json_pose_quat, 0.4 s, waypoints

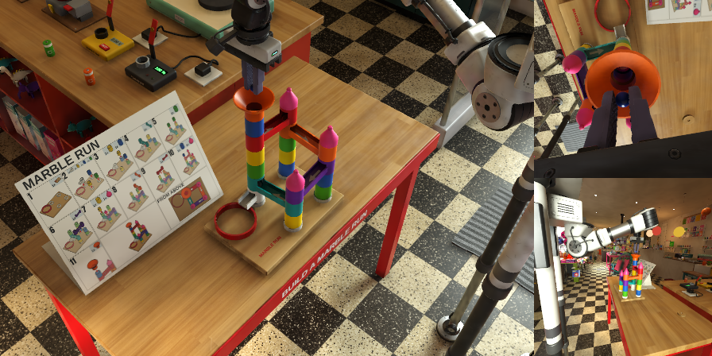R 713 168 392, 0 0 -100, 97 -23 0, 14. Base. Camera 257 980 1145, 31 -59 -74, -89 -46 0
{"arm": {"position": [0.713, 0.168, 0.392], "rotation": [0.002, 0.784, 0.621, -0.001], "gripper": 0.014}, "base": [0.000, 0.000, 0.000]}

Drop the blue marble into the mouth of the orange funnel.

{"arm": {"position": [0.713, 0.168, 0.382], "rotation": [0.003, 0.784, 0.620, 0.001], "gripper": 0.000}}
